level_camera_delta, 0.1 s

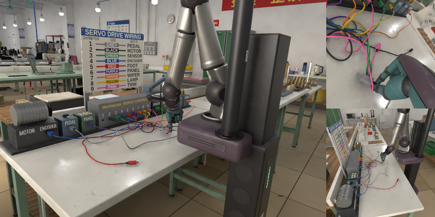R 52 366 1043, 3 100 0, 18 0 98, 0, tips 15 39 125, 16 54 126, 6 45 63, -10 43 56, -22 41 51. Base. Camera 403, 1 25 97, 100 -4 0

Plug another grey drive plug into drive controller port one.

R500501502500499499500t501513496i502486495m500500500r500500500l500500500
